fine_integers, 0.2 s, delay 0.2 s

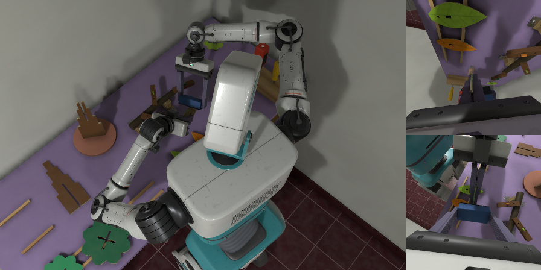R 413 -139 187, -34 32 -88, 88 44 -17, 89. L 380 -100 149, 22 -70 -68, 88 44 -18, 3. Base. Camera -269 353 1422, 38 -31 -87, -60 -80 2
41293,-13918,18722,-14459,-22350,-1253,8885,38038,-9968,14854,11972,21275,-7371,282,0,0,0

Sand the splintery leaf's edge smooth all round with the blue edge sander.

41158,-14198,17967,-14349,-22176,-1390,7892,38141,-9982,15225,11750,20915,-7523,38,0,2,1
